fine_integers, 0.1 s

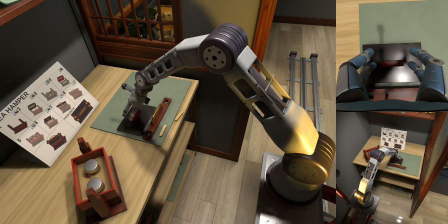R 1028 -141 78, 49 0 -87, -1 -100 0, 79, tips 19 -48 147, 18 48 147, -18 47 147, -18 -48 147. Base. Camera 514 485 856, 31 -61 -72, -93 -36 -10
102825,-14138,7775,-30395,156,-7871,7935,1875,-4767,14678,1842,4768,14691,-1842,4746,14659,-1842,-4757,14678,0,0,0

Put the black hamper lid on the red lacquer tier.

102869,-14121,7372,-30396,155,-7870,7994,1873,-4732,14695,1842,4755,14678,-1842,4738,14656,-1842,-4722,14691,-1,3,2
